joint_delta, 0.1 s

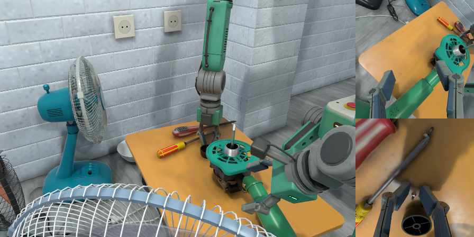R joints 80 6 11 71 -50 -13 0, 461 -280 252, 0 0 -100, -66 75 0, 18. L joints 86 1 11 56 62 -39 92, 606 91 401, 14 -70 -70, -57 -63 52, 70. Torso joints 37. Base. Camera 936 429 788, -40 -79 -46, -89 46 0

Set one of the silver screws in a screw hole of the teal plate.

R498502504496500496496482 B500500500
